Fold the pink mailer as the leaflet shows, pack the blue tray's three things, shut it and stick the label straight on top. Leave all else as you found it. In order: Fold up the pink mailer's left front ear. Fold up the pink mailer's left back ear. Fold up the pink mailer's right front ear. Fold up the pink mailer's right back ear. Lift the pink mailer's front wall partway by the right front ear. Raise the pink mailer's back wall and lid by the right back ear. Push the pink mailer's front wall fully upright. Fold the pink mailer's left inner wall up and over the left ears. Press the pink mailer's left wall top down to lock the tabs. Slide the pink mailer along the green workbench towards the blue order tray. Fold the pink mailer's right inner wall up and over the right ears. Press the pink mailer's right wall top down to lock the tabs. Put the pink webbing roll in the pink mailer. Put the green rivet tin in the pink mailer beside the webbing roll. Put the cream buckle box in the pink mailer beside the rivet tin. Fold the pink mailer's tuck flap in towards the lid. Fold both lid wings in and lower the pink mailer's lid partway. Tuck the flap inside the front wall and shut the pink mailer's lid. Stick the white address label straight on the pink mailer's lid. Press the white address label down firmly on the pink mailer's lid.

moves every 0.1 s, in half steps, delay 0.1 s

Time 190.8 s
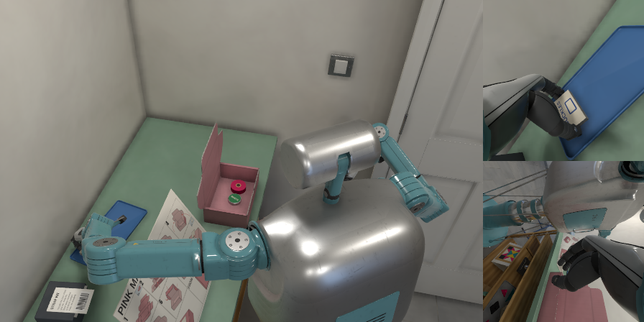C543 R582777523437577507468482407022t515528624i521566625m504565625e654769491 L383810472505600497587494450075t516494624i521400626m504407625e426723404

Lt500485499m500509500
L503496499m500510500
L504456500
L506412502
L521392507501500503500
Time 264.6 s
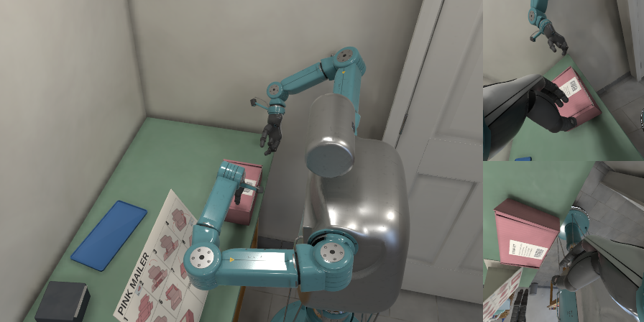C543 R526771558459510410541591491012t515527624i515566625m507543574e597704592 L502772501500600500492500400035t515478624i521428626m504428625e482733407

done
